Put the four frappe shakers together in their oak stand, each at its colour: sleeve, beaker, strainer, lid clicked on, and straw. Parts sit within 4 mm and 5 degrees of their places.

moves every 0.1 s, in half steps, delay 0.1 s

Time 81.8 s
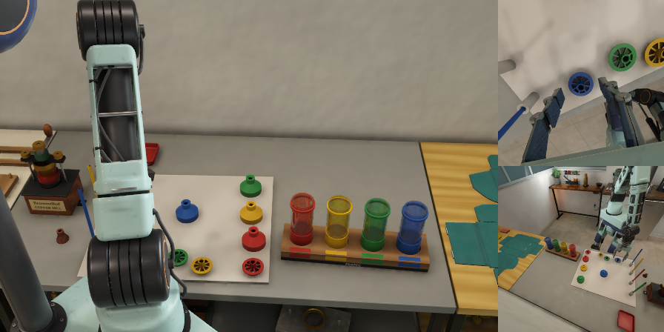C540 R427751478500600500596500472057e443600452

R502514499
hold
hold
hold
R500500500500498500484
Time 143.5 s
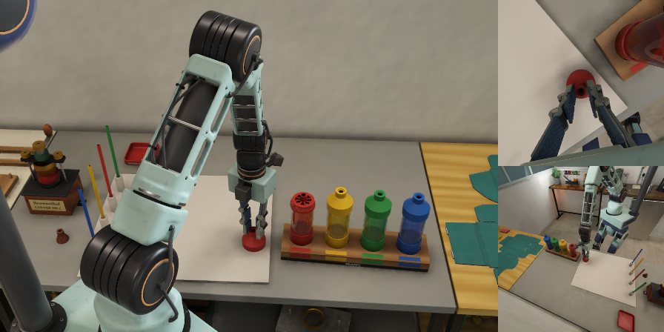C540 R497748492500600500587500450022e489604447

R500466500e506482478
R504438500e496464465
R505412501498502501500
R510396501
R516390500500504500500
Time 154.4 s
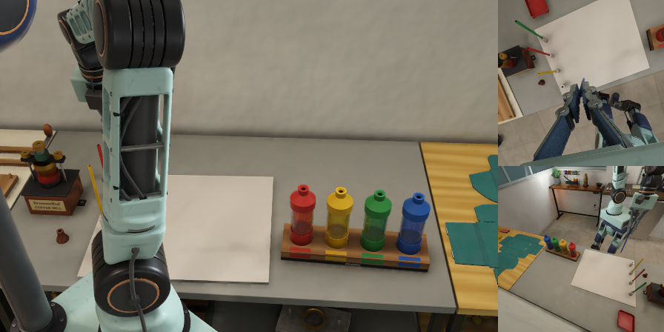C540 R433672485503598520598500482007e470572398

R599476500499508498500
R607476500500510500500
R608476499500510500500
R606478499499510498500
R604480500499510498500
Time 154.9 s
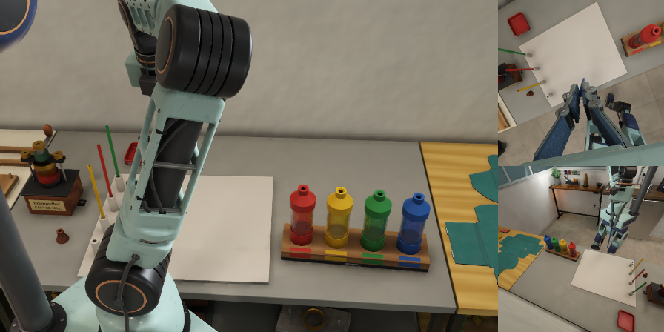C540 R463665484504598519596501473007e490578389

R604482500499510498500
R607482498499510498500
R609482497501510497500
R606482496501510497500
R605482497499510498500
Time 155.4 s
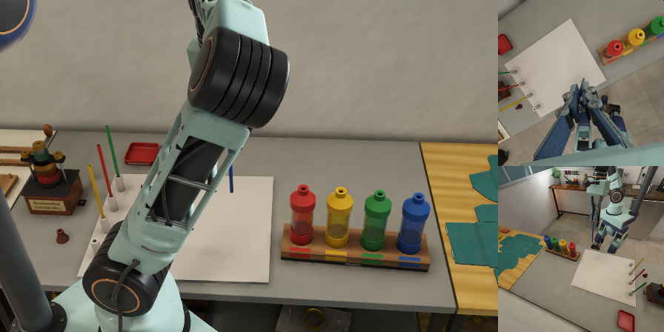C540 R489660483506598519594500465007e496581384

R606480499500510500500e526518494
R606478499502510499500e529518497
R607476498501512497500e526516501
R604474500499510498500
R602476501499510498500
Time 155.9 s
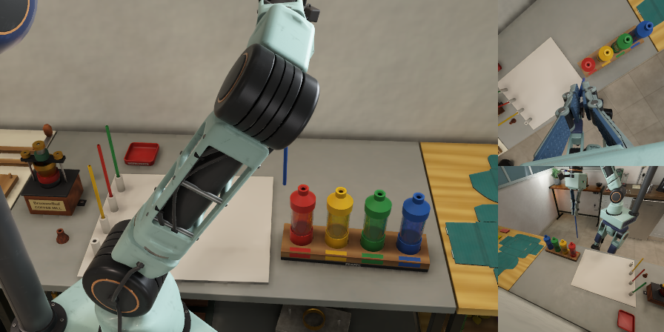C540 R521653482508598518589501455007e506587383

R605476501501510497500
R604478500501508497500
R607480500501508497500e536530526
R607482500499510498500
R608486499499510498500
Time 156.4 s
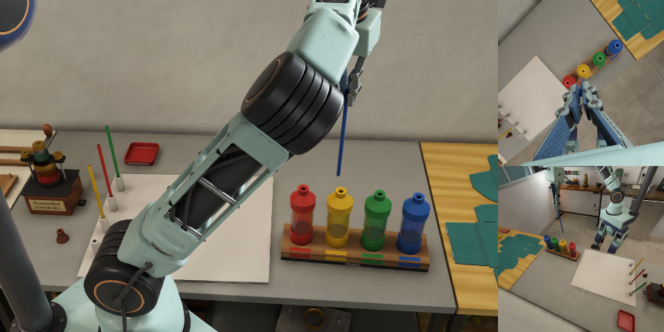C540 R550647482510598517585500448007e514594390

R608492502501508497500
R605504501501506497500
R605516501501506497500
R596538502501506497500
R582556501501506497500e533552529
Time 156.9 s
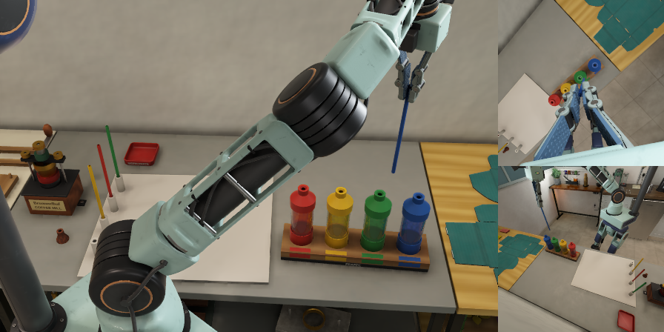C540 R576647481510598516582501443007e521603401

R556558500e528540512
R529546502501502497500e517520497
R510526501501502497500
hold
hold
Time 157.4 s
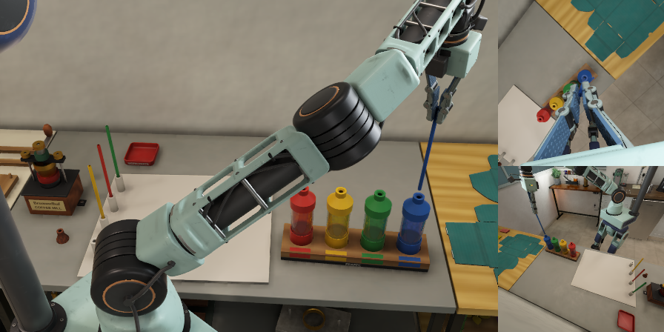C540 R589659481512598516580500440007e527612404

hold
R499512498
R500524496
R502534496
R502538499
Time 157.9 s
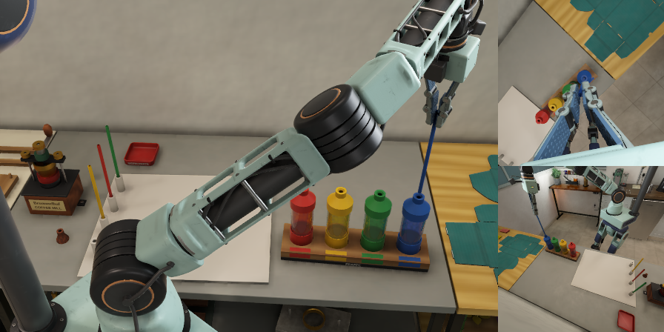C540 R589663481512598516580500440007e528612402

R499552503
R500566500
R501588502e519528484
R499602503498500501500e522536487
R499610503e522538490
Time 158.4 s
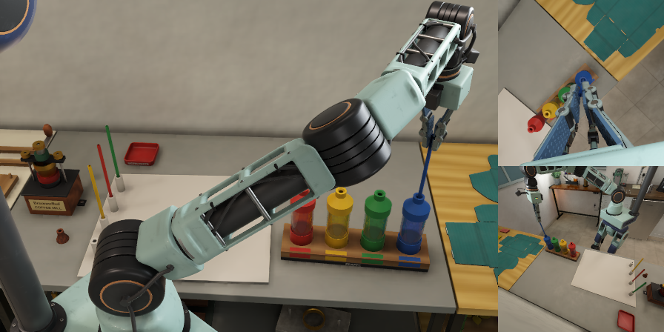C540 R590681481512598516580500440007e532618398

R498606501e519534493
R500586500e515530494
R500562500e511524496
R500540500e506516499
R500522500e504508502
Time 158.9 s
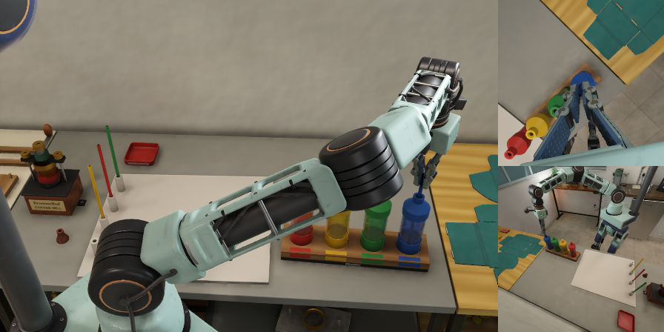C540 R590705481512598515580499440007e536625397

R500510500e502504499
hold
hold
R500500500500500500512
hold
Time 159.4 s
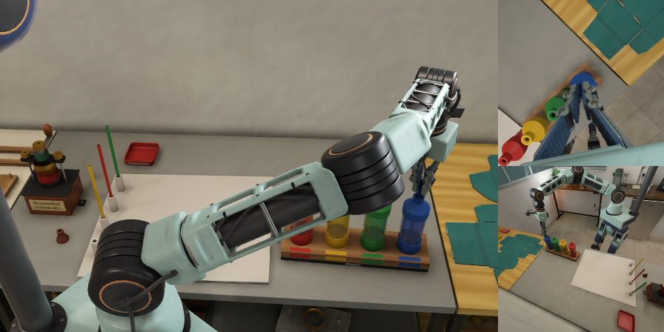C540 R590707481512598515580499440007e536626397

hold
hold
R500496500
R500476500
R500452500
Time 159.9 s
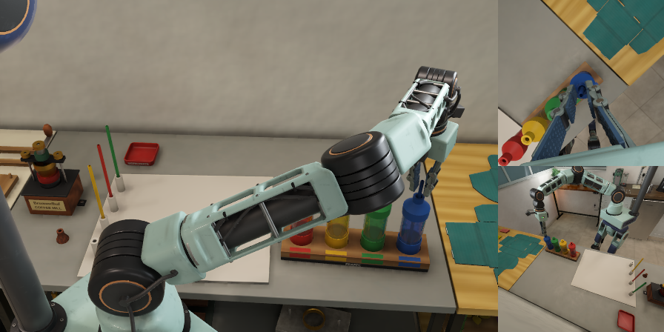C540 R590706481512598515580499440019e536625397

R489430502
R475418508501498502500e484466500
R448418514499496503500e481462499
R426432520497494502500
R408450528497494502500
